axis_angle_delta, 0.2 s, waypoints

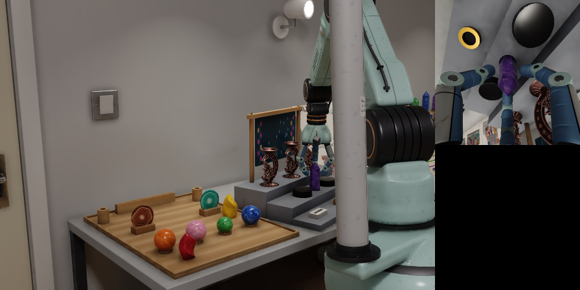R 431 -278 115, 4 -3 -100, 98 20 3, 42, tips 0 -29 146, 25 14 147, -25 15 146. Base. Camera -535 857 469, 78 -60 -18, -62 -79 -2

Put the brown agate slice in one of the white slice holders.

position: 0.0 0.0 2.1; rotation: -0.56 -0.82 -0.10 0.1; gripper: 4.2; thumb: 0.0 0.0 0.0; index: 0.1 0.0 0.0; middle: 0.0 0.0 0.0
base: 0.0 0.0 0.0
